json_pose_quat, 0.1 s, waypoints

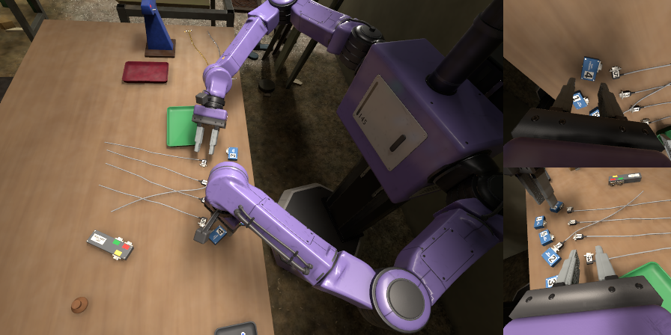R 552 -159 53, 36 73 -57, 90 -45 0, 32. L 552 78 47, 1 0 -100, 51 -86 0, 44. Camera 625 302 705, -25 -48 -84, -95 30 11
{"right": {"position": [0.552, -0.159, 0.053], "rotation": [0.244, -0.754, -0.467, -0.392], "gripper": 0.032}, "left": {"position": [0.552, 0.078, 0.047], "rotation": [0.001, 0.965, 0.263, 0.003], "gripper": 0.044}}

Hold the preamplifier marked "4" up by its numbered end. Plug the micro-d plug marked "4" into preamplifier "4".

{"right": {"position": [0.555, -0.152, 0.040], "rotation": [0.247, -0.751, -0.471, -0.392]}, "left": {"position": [0.552, 0.077, 0.033], "rotation": [0.001, 0.965, 0.263, 0.004], "gripper": 0.050}}
